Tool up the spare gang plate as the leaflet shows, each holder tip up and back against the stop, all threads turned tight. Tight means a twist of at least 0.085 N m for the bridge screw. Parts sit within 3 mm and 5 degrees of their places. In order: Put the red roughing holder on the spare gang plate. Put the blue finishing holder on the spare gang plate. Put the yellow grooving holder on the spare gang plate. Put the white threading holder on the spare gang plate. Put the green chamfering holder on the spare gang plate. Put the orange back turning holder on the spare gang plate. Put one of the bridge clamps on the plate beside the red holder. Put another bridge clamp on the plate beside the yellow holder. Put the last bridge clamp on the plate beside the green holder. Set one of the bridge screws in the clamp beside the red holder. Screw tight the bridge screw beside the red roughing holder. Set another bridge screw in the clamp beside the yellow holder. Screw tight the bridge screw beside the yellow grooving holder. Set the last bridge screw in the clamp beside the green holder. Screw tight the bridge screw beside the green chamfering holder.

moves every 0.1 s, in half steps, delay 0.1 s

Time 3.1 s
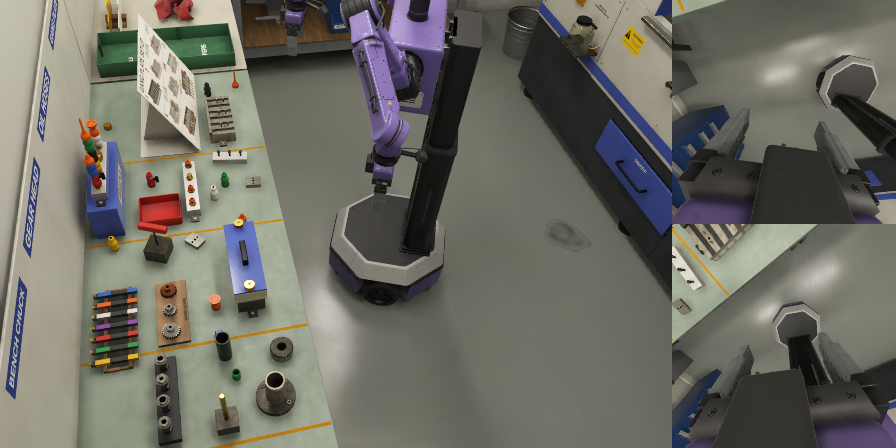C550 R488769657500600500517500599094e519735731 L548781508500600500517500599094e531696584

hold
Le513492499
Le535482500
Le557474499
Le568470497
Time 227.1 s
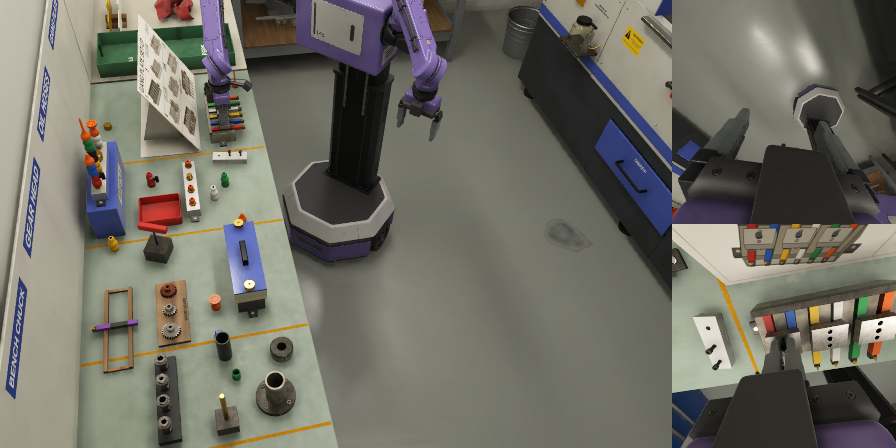C550 R429824627501600501488499599009e424720694 L579781573500600500415500553094e555692645

R500498500501656502500e557462471
R500498500501614502500
R500498500499566503500
hold
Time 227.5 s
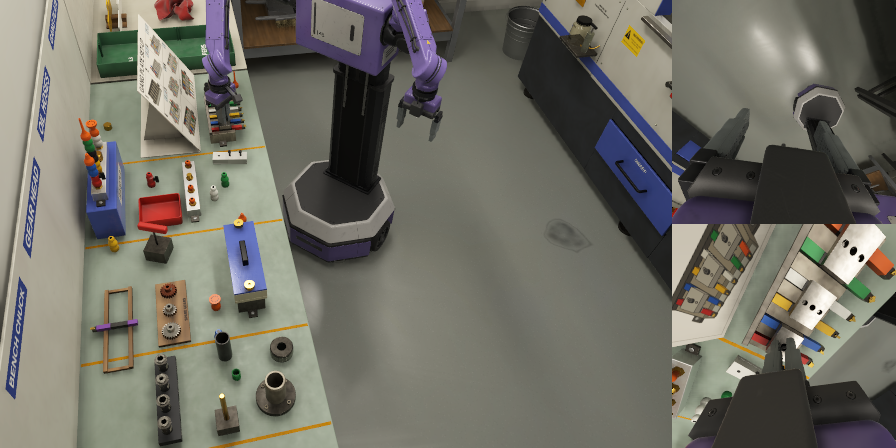C550 R429824627501600501561499579009e433714690 L579781572500600500415500553094e555691645

hold
R500498500500502500500
hold
hold
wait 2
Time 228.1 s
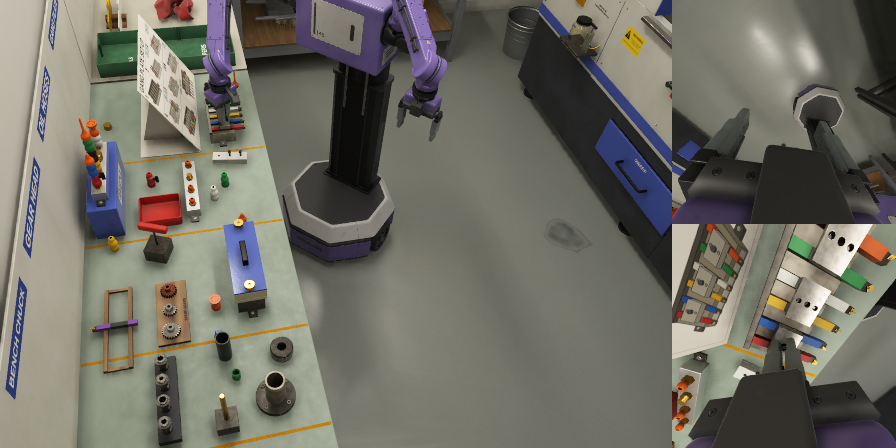C550 R429824627500600501566500575009e435713689 L579781572500600500415500553094e555691645

hold
R500496500
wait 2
R500494500500452500515
R500492500500404500500e459520524
R500494500499366498500e445532532
R498496501499352498500
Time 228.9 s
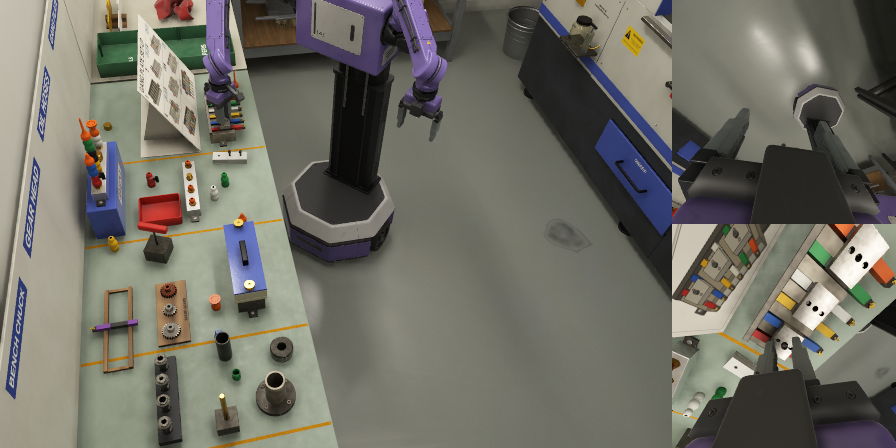C550 R429823627500600500542500591024e433713690 L579781572500600500415500553094e555691645

R498498501500348500500e444542531
R500498500500346500500
R500500500500346500500e451548527
R500500500500346500500
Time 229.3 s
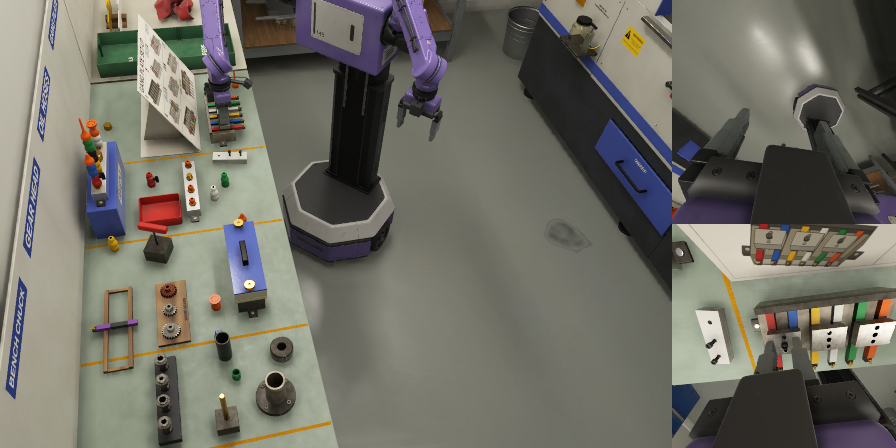C550 R429823627500600500461500592024e423720695 L578781572500600500415500553094e555691645

R498500501500346500500e459550524
R500500500500346500500
R498500501500346500500
R500500500500346500500e472546519
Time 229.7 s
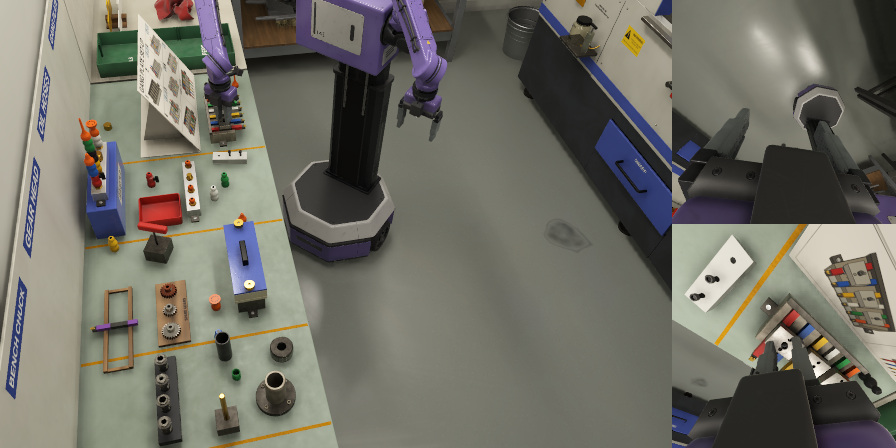C550 R429823627500600500405500532024e417727699 L579781572500600500415500553094e555691645

R500500500500346500500
R500500500500346500500
R500500500500346500500e479544515
R500500500500346500500
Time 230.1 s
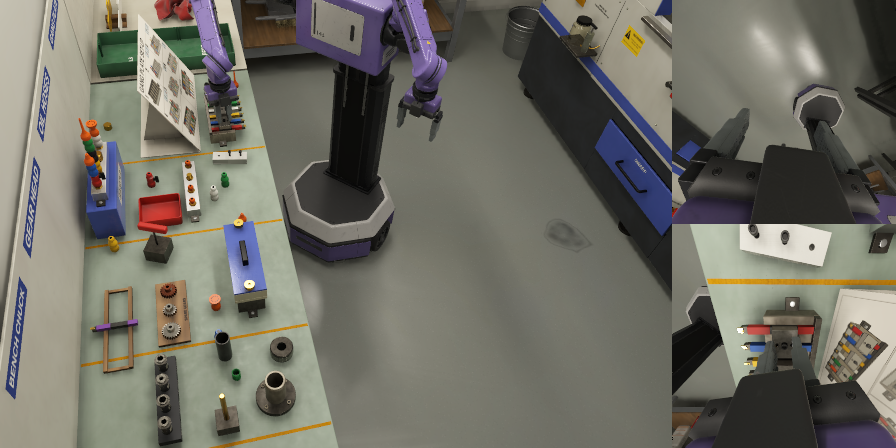C550 R429823627500600500414500450024e413734702 L579781572500600500415500553094e555692645

R500500500499346498500
R500500500499344498500e485538511
R500500500500344500500
R500500500500344500500e489536509
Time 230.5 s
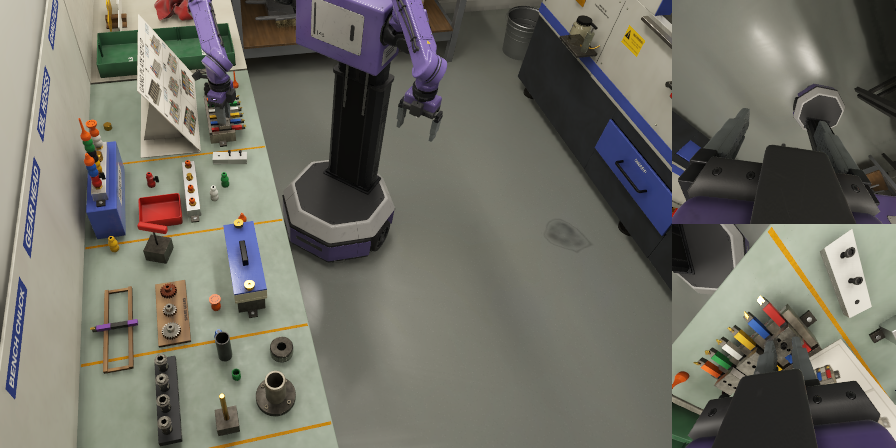C550 R429823627500600500481500402024e410740704 L579781572500600500415500553094e555691645

R500502500500346500500
R500502500500346500500e491538508
R500504500499346498500
R500504500499352498500
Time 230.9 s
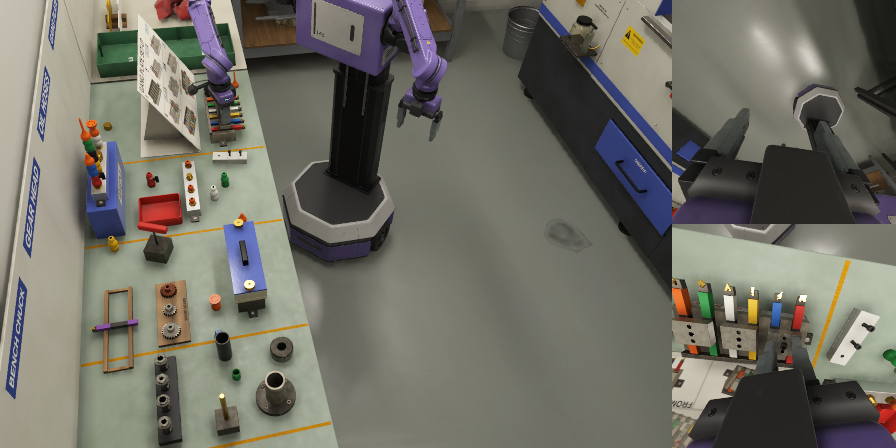C550 R429823627500600500561500421024e408746705 L579781572500600500415500553094e555692645

R498504501500392500500
R500502500500438500500
R500500500
hold
